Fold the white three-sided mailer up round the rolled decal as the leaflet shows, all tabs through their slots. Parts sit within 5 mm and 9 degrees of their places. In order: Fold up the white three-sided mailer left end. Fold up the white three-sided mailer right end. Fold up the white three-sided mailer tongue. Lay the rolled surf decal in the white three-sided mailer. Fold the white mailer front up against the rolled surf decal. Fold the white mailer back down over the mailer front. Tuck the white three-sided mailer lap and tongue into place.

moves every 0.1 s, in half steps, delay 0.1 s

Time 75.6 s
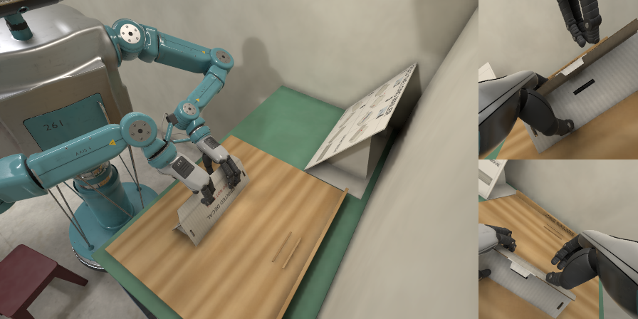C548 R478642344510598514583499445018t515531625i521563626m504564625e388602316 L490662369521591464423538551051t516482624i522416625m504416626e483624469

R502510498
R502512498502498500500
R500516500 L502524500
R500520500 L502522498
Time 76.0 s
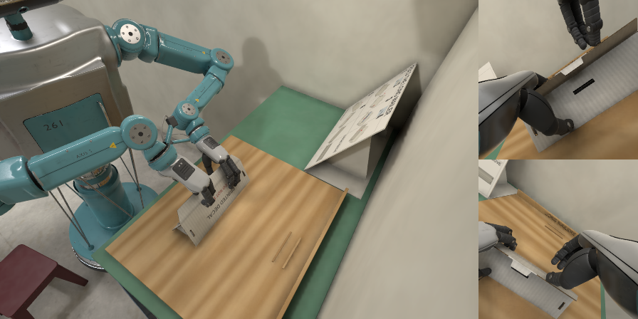C548 R478644344510598515584500445018t515531625i521563626m504564625e387603316 L490662369522591464423539551052t516482624i522415625m504415626e483625469

R500526500 L504518499
R500530500 L507514497
R500532500t499498500 L507512495
R500532500 L507510495
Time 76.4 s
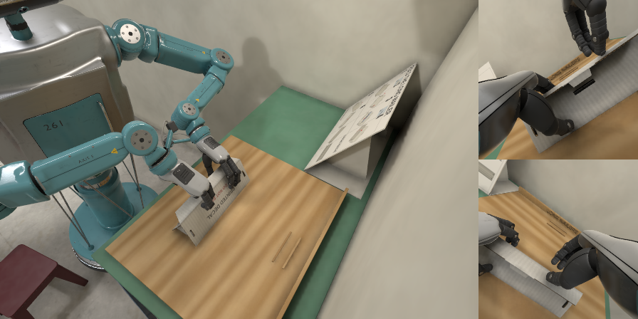C548 R477648344510598515584500446017t515532624i521563626m504564625e387605316 L490662369522591465423538551052t516483624i522417625m504416626e483625469

R502530498t499497500 L507510497
R502526498 Lt500493499i499504500m500503499
R503524497 Lm500502500
R503522497
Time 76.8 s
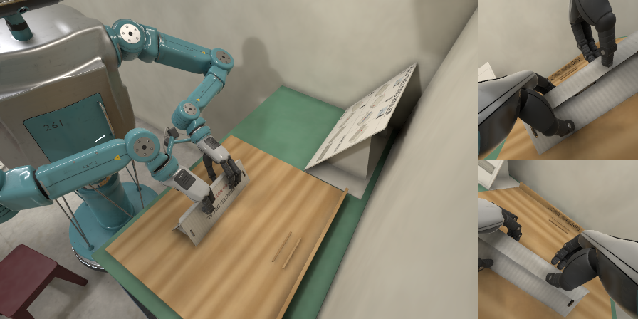C548 R477653344510598515584500445019t515529624i521563626m504564625e387608316 L491662369521591465423538551052t515484624i521418625m504417625e483625469

R503520497 Li500504500
R502518498t500501500
Rm500499500
R500514498t501504499i500496499
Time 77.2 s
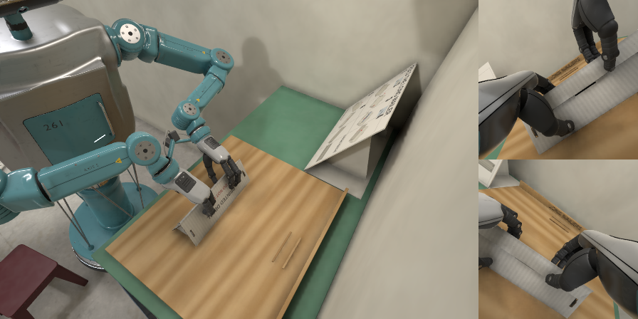C548 R478655344510598515584500446021t515528624i521563626m504565625e387610316 L491662369521591465423538551052t516484624i521418625m504417625e483625469

R500514498t501508498i500494498m500497499
hold
Ri500496499
R502502498500500500500t500507499
hold
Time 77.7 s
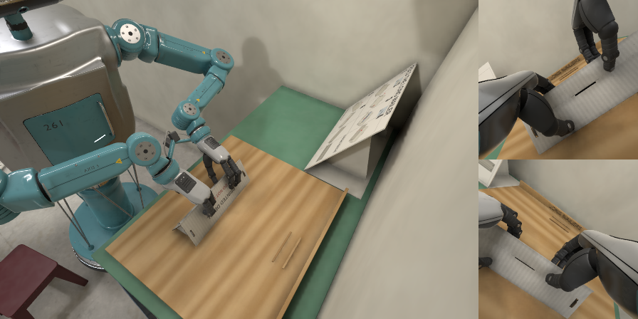C548 R478655344511598515584499446020t515528624i521562625m504565625e387610316 L491662369521591465423538551052t516484624i521418625m504417625e483625469

hold
hold
R502502498
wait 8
Rt500504499i500498499m500499499 L504504499t500496500i500502500m500502500
Rt500501500i500499500m500499500 L504498499t500499500i500501500m500501500
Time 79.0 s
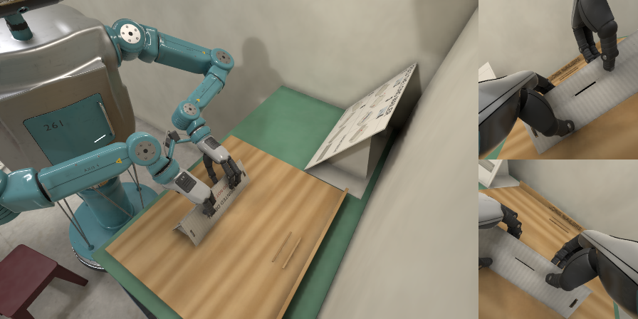C548 R478655344511598515584499446019t515529624i521562625m504564625e387610316 L491662369521591465423538551052t515484624i521418625m504417626e483625469

R500506500t500499500i500501500m500501500 L504490499t500501500i500499500m500499500
R498510500500502502500t500499500i500502500m500502500 L502480498502498502500t500502500i500498500m500498500
R498502500t500498500i500503500m500503500 L502466498505498507500t500503500i500497500m500497500
R498488500500500502500t500497500i500503500m500503500 L504456499508500512500t500509500i500493500m500493500
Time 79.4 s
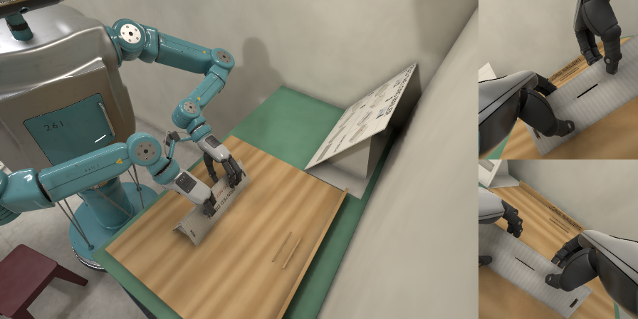C548 R478655344510598515584500445023t515527624i521564625m504566625e387610317 L491659369520592466422536551054t515485624i521416625m504416626e484623468

R500472500t500492500i500510500m500508500 L506452499511500515500t500510500
R500462500t500488500i500514500m500512500 L508454502512500517500i500497500m500497500
R500458500t500491500 L513454507512500517500
R497454497 L517454514511500517500m500501500
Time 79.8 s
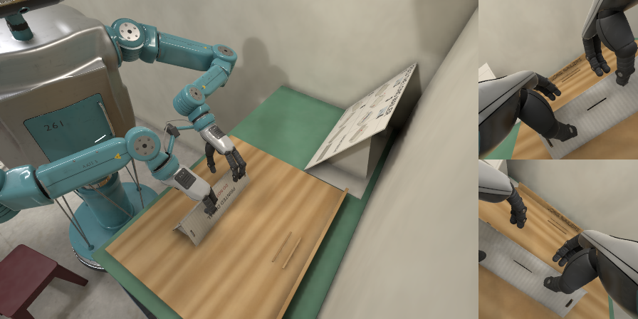C548 R478650344510598515584500445039t515519625i521573625m504574625e387607316 L492650369511595472419525553069t515494624i521411625m504410626e486619466

R487452487 L520454521509500514500
R475452476498500498500 L519454527509502512500
R461454462e464474459 L519452535508500510500
R455454455498500498500 L518452539506500510500
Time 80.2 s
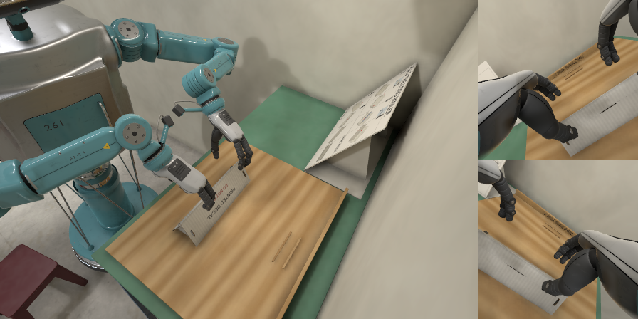C548 R475641341510598514584499445049t515515625i521579625m504579625e385603313 L495641373500598479417512555070t515496624i521411625m504411626e488612468

R456460457498500498500 L518458539506500510500
R465470465498500498500 L515468532505500507500
R480484479 L510482519503500505500
R494494492
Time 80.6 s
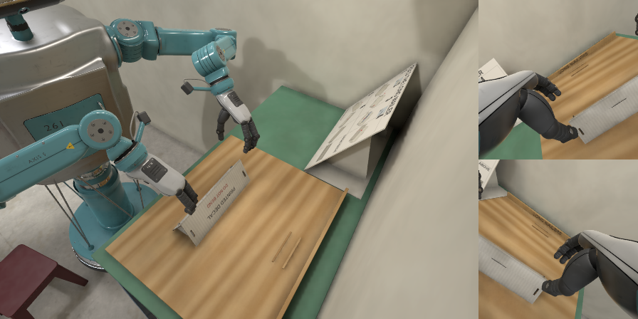C548 R467632332513598513584496445049t515515625i521579625m504579625e376599305 L498632381494598483417505555070t515496624i521411625m504411626e487606474

hold
R500500500 L500500500
hold
hold
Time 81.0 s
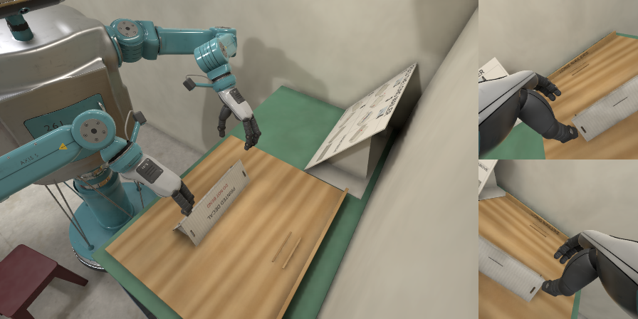C548 R466631331513598513584496445049t515515625i521579625m504579625e375599304 L499631382493598483417503555070t515496624i521411625m504411626e487605475

hold
hold
hold
hold
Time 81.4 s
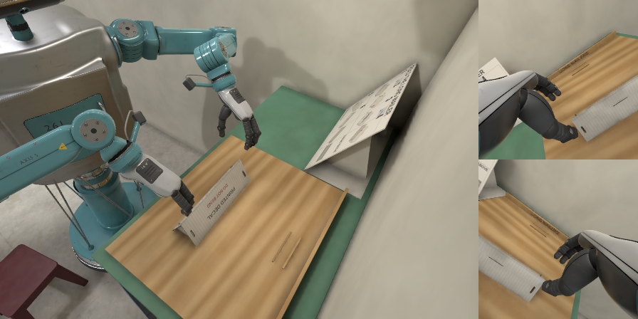C548 R466631331513598513584496445049t515515625i521579625m504579625e375599304 L499631382493598483417503555070t515496624i521411625m504411626e487605475

hold
hold
hold
hold
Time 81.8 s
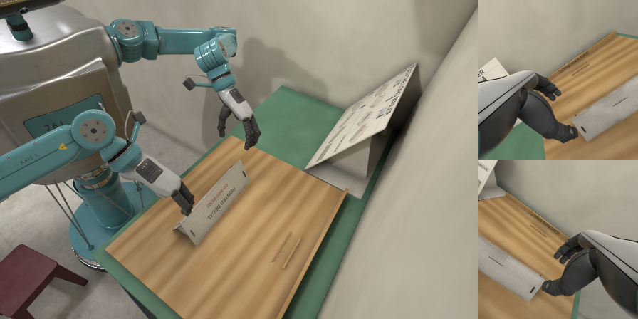C548 R466631331513598513584496445049t515515625i521579625m504579625e375599304 L499631382493598483417503555070t515496624i521411625m504411626e487605475

done
